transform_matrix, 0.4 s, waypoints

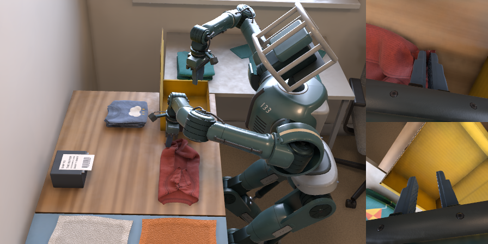R 328 -291 179, -1 0 -100, 59 81 0, 31. L 444 -76 19, 15 6 -99, 0 -100 -6, 5. Base. Camera 432 1168 1220, -3 -75 -66, -100 1 3
right matrix: -0.808 0.590 -0.012 0.328 0.590 0.808 0.002 -0.291 0.011 -0.005 -1.000 0.179; gripper: 0.031
left matrix: 0.989 -0.001 0.151 0.444 -0.010 -0.998 0.062 -0.076 0.151 -0.063 -0.987 0.019; gripper: 0.005
base: 0.000 0.000 0.000

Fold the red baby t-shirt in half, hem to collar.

right matrix: -0.846 0.532 0.034 0.325 0.532 0.847 -0.009 -0.271 -0.034 0.010 -0.999 0.173
left matrix: 0.989 -0.001 0.146 0.445 -0.009 -0.998 0.054 -0.075 0.145 -0.055 -0.988 0.021; gripper: 0.007
